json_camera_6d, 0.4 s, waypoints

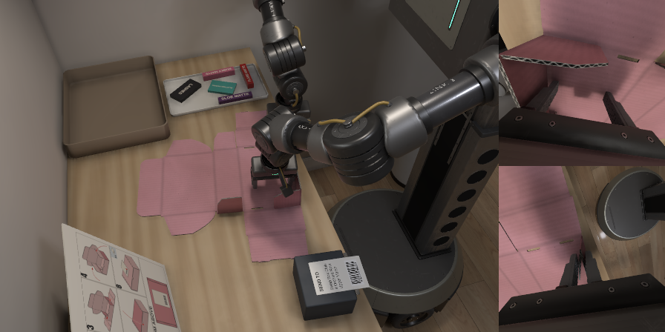R 106 -77 1273, 3 65 76, 100 -8 3, 15. L 62 44 1217, 1 44 90, -100 8 -3, 84. Camera 1770, -3 -65 -76
{"right": {"position": [0.106, -0.077, 1.273], "rotation": [-0.081, -0.757, 0.648, 0.996, -0.083, 0.028], "gripper": 0.015}, "left": {"position": [0.062, 0.044, 1.217], "rotation": [0.089, 0.896, -0.435, -0.996, 0.083, -0.033], "gripper": 0.084}}

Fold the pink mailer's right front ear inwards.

{"right": {"position": [0.113, -0.065, 1.264], "rotation": [-0.082, -0.753, 0.653, 0.996, -0.079, 0.033], "gripper": 0.000}, "left": {"position": [0.064, 0.049, 1.224], "rotation": [0.088, 0.899, -0.429, -0.996, 0.083, -0.031], "gripper": 0.085}}
